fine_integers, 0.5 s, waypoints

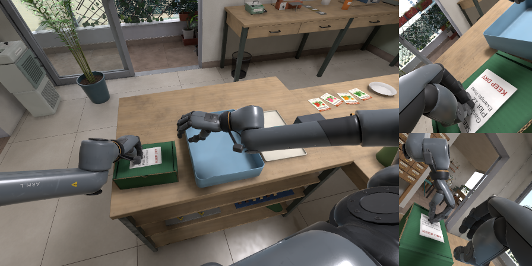R 518 -129 958, 30 47 -83, 44 71 56, 23, tips 17 27 124, 25 67 125, 6 67 124, -14 67 121. L 552 49 877, 3 -7 -100, -92 38 -6, 0, tips 15 -44 122, 24 -50 124, 6 -49 124, -13 -51 121. Base. Head -21 49. Camera 121 -28 1437, 62 -23 -75, -35 -94 0
51791,-12900,95772,7813,27482,8383,2343,1698,2682,12404,2531,6679,12481,560,6670,12419,-1442,6747,12072,55238,4950,87747,17404,-26026,1163,0,1509,-4367,12213,2370,-4955,12405,560,-4937,12352,-1295,-5129,12105,0,0,0,-3581,8497

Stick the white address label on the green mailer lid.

51978,-12863,95663,7816,27496,8385,2361,1773,2679,12391,2512,6612,12396,560,6618,12413,-1407,6755,12068,54277,1290,87004,17388,-25961,1018,0,2122,-7120,10791,2274,-3291,11583,560,-4147,11979,-1339,-5119,12108,1,0,2,-3560,8497
